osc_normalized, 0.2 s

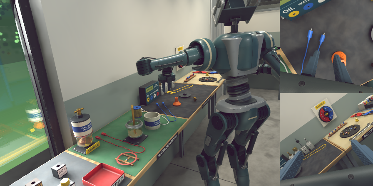R 279 -341 188, 96 26 -7, 22 -91 -34, 110. L 337 296 122, 22 -2 -98, -6 -100 1, 32. Base. Camera -924 919 567, 90 -30 -31, -34 -93 -10

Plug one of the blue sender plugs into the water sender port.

[0.000, 0.000, 0.000, 0.000, 0.000, 0.000, -1.00, 0.032, 0.032, -0.165, -0.018, -0.113, -0.113, 0.41, 0.000, 0.000, 0.000]
